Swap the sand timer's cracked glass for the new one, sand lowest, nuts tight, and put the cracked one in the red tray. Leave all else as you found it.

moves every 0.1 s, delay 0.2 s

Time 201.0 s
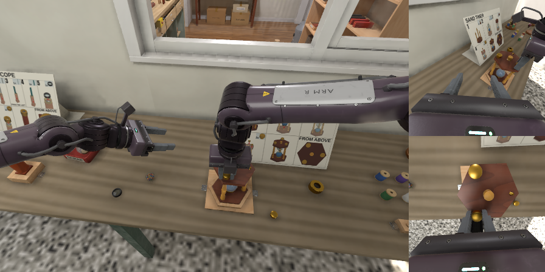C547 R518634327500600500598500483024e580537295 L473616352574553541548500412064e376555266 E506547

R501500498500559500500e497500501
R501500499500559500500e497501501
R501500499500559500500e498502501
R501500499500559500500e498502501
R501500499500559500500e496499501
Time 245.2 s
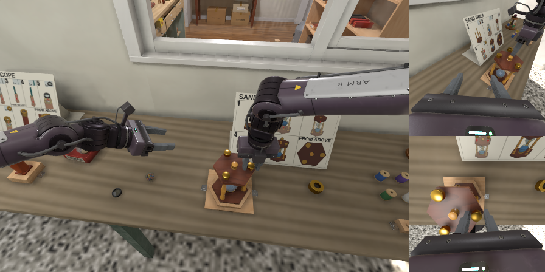C547 R539634335500600500600500508032e587528290 L473616352574553541548500412064e376555266 E506547

R501500499500442501500
R501500499500442500500e498501501
R501499499501441500500
R501499499500441500500e500502501
R501499499500441500500e499503502
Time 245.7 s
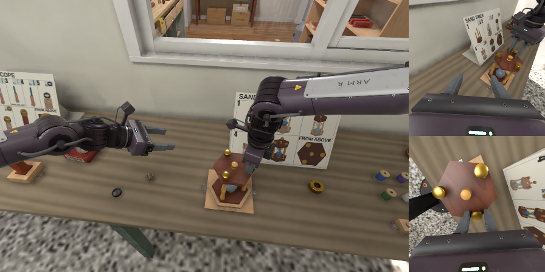C547 R539634335500600500536500593032e587528290 L473616352574553541548500412064e376555266 E506547

R501500498500441500483e497501502
R501499499500441500500
R501499499500446500500
R500499498500466500500
hold
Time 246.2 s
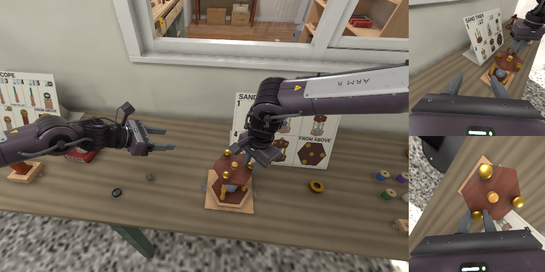C547 R539634335500600500432500574024e586527289 L473616352574553541548500412064e376555266 E506547

hold
hold
hold
hold
R501500498500525500500
R501500498500550501500
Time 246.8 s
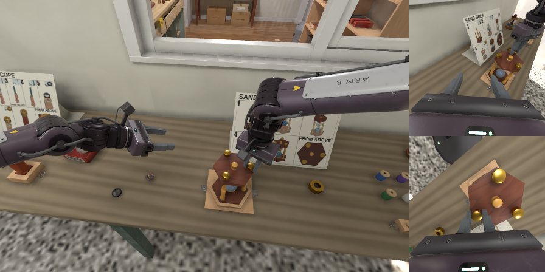C547 R539634335500600500419500559024e585524289 L473616352574553541548500412064e375555266 E506547

R501500498500559501500
R501500498500559500500
R500500498500559500500
R500500498500559500500
R500500499500559500500e504513502
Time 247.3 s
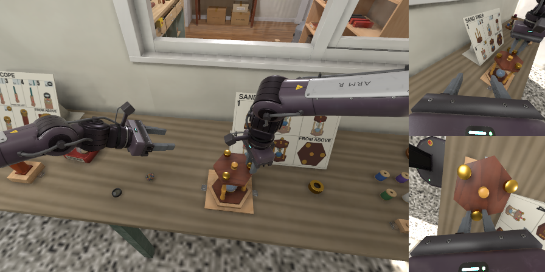C547 R539634335500600500488500599024e589531290 L473616352574553541548500412064e375555266 E506547

R500500499501558500500
R500499499501559500500
R501500499500559500500e501510502
R501500499500559500500e499502501
R501500499501559500500e499501501
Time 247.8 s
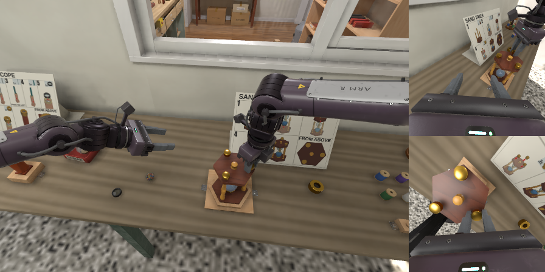C547 R539634335500600500584500554024e592538290 L473616352574553541548500412064e376555266 E506547

R501499499500559500500e498500501
R502499499500559500500e498501501
R502499499500558500500e498500501
R502499499500559500500e497501502
R502499499500559500500e497501502
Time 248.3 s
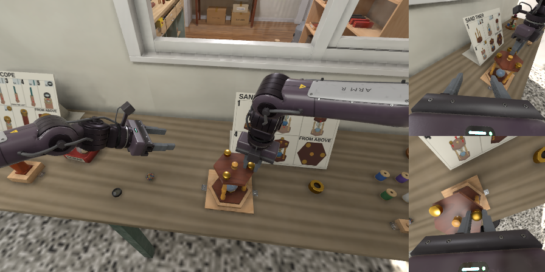C547 R539634335500600500585500448024e593539290 L473616352574553541548499412064e376555266 E506547

R502499499500559500500e497502502
R502499498500559500500e497498501
R502499498500559500500e498500501
R502499498500559500500e497501502
R502499498499559500500e497501502
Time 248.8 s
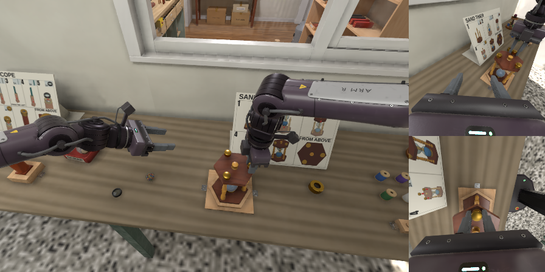C547 R539634335500600500479500402024e593539290 L473616352574553541548500412064e376555266 E506547

R502499498499558500500e496500502
R501499497499559500510
R501500497500559500508e498505502
R501500497500551500500e498499501
R501499498499509500500
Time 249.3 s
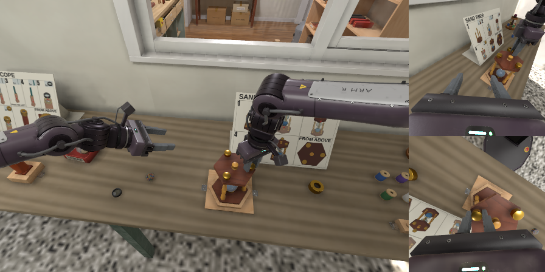C547 R539634335500600500406500466024e593540290 L473616352574553541548499412064e376555266 E506547

R500499499499464500500e494490501
R500500499500445500500
R500499499500441500500
R501499499500441500500
R501499498500441501500
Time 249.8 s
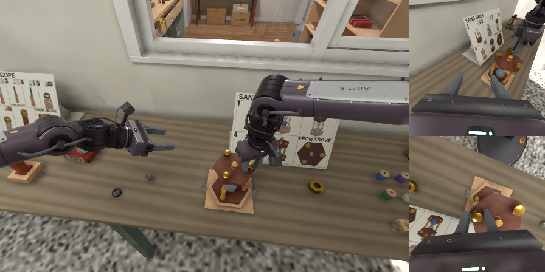C547 R539635335500600500414500450032e591535290 L473616352574553541548500412064e376555266 E506547

R501500498500441500500
R501499499500442500500e490486500
R501499499500441500500
R501499499501441500500e496496500
R501499498500441500500
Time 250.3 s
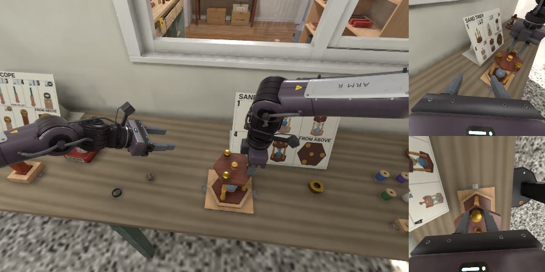C547 R539635335500600500497500400032e588530290 L473616352574553541548500412064e375555266 E506547

R502500498500442500500e499504502
R501499499500442500500
R501500499500441501500e499502501
R500499499500441501500e500502501
R501499499500442500500e499501501
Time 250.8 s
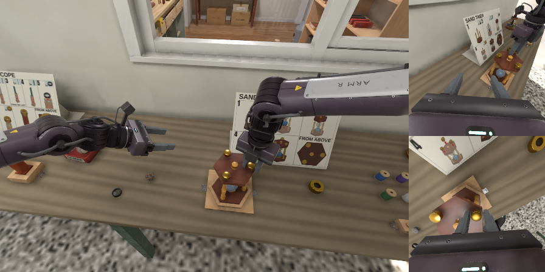C547 R539634335500600500589499453032e587528290 L473616352574553541548500412064e376555266 E506547

R501499499501442500500e499501501
R501500499501441500500e499502501
R501500499500441500500e499501501
R501499498500441500500e498502502
R501499498500441500500
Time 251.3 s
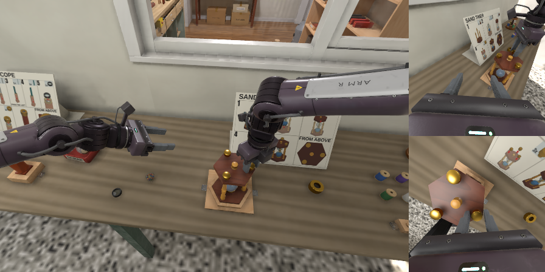C547 R539634335500600500580500560032e588528290 L473616352574553541548500412064e376555266 E506547

R501500499500441500500e498501501
R501499499500441500500e500505502
R501499499500442500483e499504502
R501499499500442500500
R501500498500445500500
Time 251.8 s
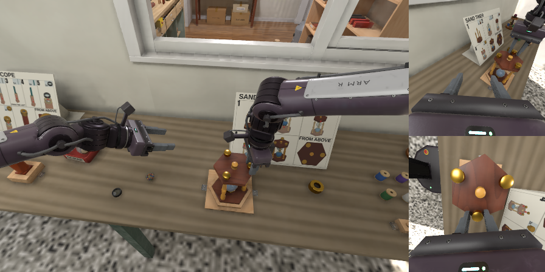C547 R539634335500600500481500598032e588528290 L473616352574553541548500412064e376555266 E506547

R501499498500466500500
R501500498500488500500
hold
hold
hold
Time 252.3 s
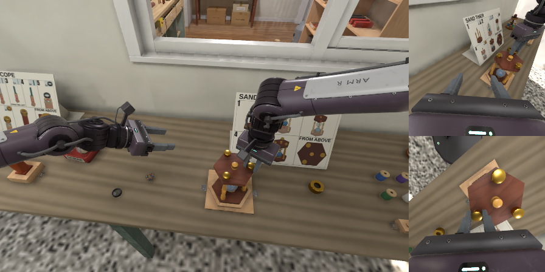C547 R539634335500600500419500559024e586525289 L473616352574553541548499412064e376555266 E506547

hold
R501500498500525500500
R501500498500550500500
R501500498500559501500
R501500498500559501500
R500499498500559500500
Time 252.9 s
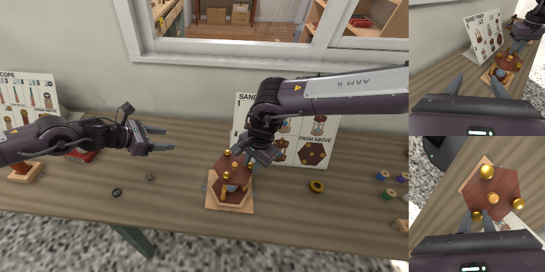C547 R539634335500600500446500584024e587528290 L473616352574553541548500412064e376555266 E506547

R501499498500559500500e504512502
R501499498500558500500
R501499498500558500500
R501499498500559500500
R501499499500559500500e500507502
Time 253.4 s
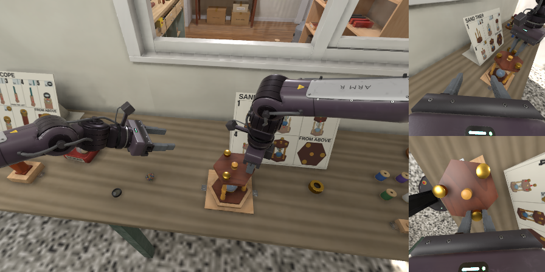C547 R539634335500600500561500579024e592537290 L473616352574553541548500412064e376555266 E506547

R501499499500559500500e499501501
R501499499500559500500e498499501
R501499499500559500500e498501501
R501499499500558500500e498500501
R501499499500559500500e499502501
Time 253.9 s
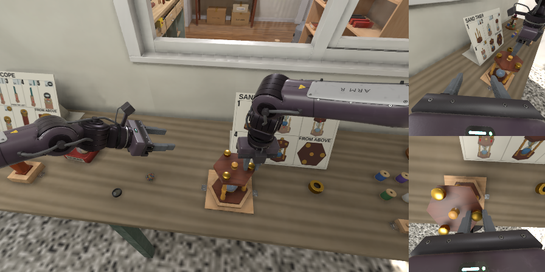C547 R539635335500600500600500490024e593539290 L473616352574553541548500412064e376555266 E506547

R502499498500559500500e498500501
R502499498500559500500e498500501
R502499498500560500500e497498501
R501499498500560500500e497502502
R501499498500560500500e497502502
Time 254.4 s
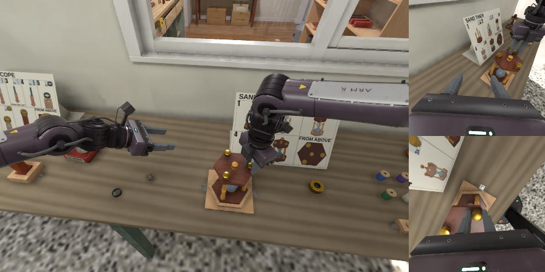C547 R539634335500600500535500406024e593539290 L473616352574553541548499412064e376555266 E506547

R501500499500560500500e497502502
R501500499500560500500e498504502
R501500499500560500500e499502501
R501500499500559500500e499502501
R501499499500552500500e498499501
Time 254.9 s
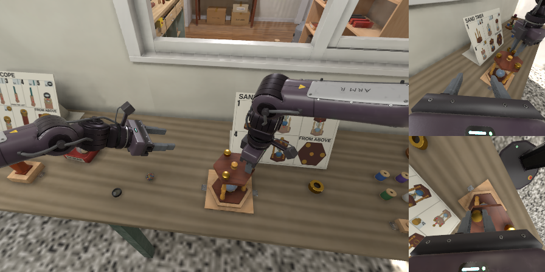C547 R539634335500600500432500427024e593539291 L473616352574553541548500412064e376555266 E506547

R502499499500545500500
R501499499501533501500e500504501
R502500499501523501514
R502500499500512500500
hold
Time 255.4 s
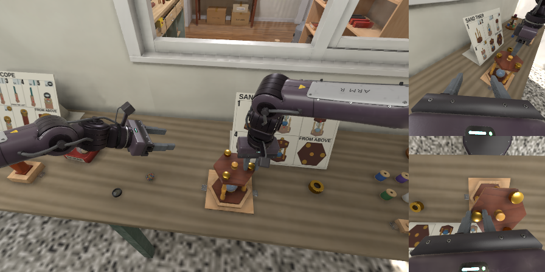C547 R539635335500600500400500507024e593540290 L473616352574553541548499412064e376555266 E506547

R502499499500502500500
hold
hold
R500500498
hold
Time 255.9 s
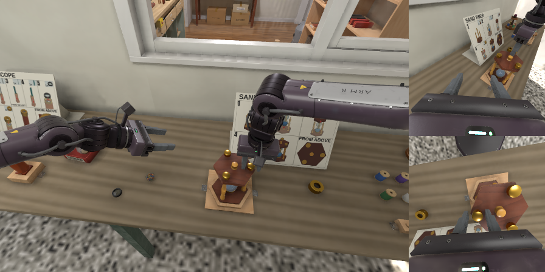C547 R540635335500600500402500518038e593541290 L473616352574553541548500412064e376555266 E506547

hold
hold
hold
R501487499
R502476498501498501522
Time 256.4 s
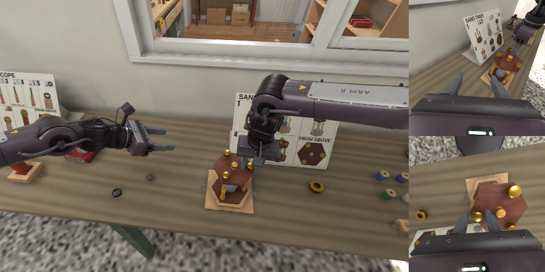C547 R539635335500600500402500518038e593541291 L473616352574553541548500412064e376555266 E506547

R508476497505489503500
R513481496511479505500
R518487496515473506500e538495469
R519492495516471506500e538499465
R519494495517470504500
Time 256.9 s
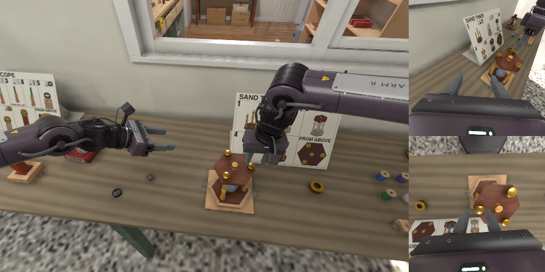C547 R542625334495600508400495501038e602537284 L473616352575553541548499412064e376555266 E506547

R518494495519471502500
R518494495521471500500
R518493495522472499500
R519493494522473498500
R519493494523474496500
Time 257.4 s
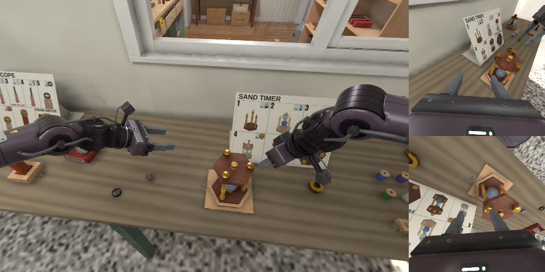C547 R552622333478591534416500446060e622540261 L473616352574553541548500412064e375555266 E506547

R519493495524475495500
R518493495524477494500
R514493496520482494500
R510495496515488495500
R505497498509494497500
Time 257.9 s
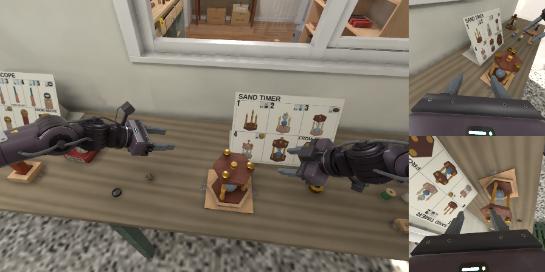C547 R562618331462573556451535421060e632552231 L473616352574553541548500412064e375555267 E506547

R501499499503498499500
hold
hold
hold
hold
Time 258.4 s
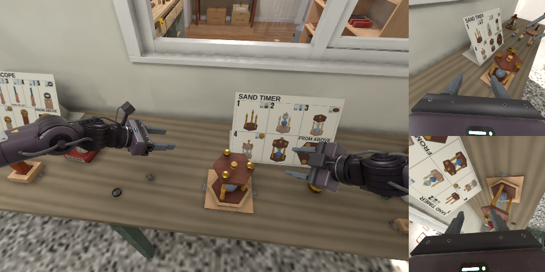C547 R565617330459567562462549422060e632555223 L473616352574553541548500412064e375555267 E506547

R499499499
R498499499
hold
hold
hold
hold
